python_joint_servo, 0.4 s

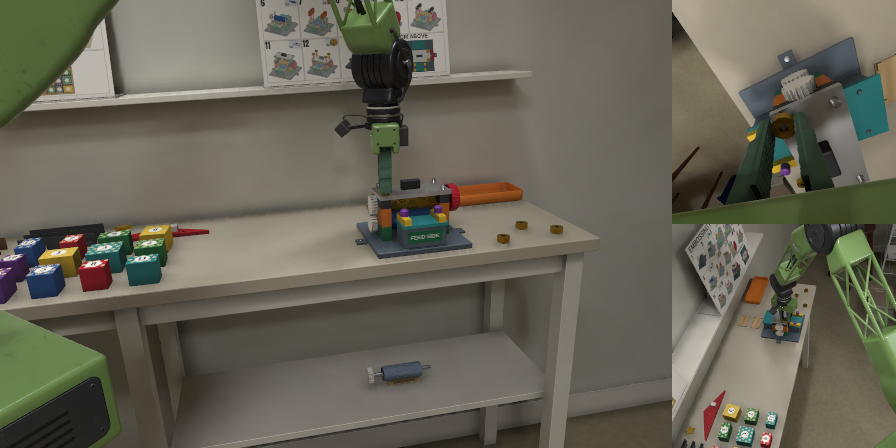R joints 2 45 104 0 32 -124, 858 -28 110, 0 0 -100, 85 53 0, 22. Torso joints 681. Base. Camera -22 -498 382, 79 53 -32, 54 -84 -5
arm.servo_j([0.034, 0.781, 1.808, -0.002, 0.557, -2.166])
arm.gripper.move(0.022)
torso.move(0.681)
base.move(0.000, 0.000, 0.000)

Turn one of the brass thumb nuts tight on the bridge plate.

arm.servo_j([0.033, 0.781, 1.807, 0.002, 0.557, -1.510])
arm.gripper.move(0.000)
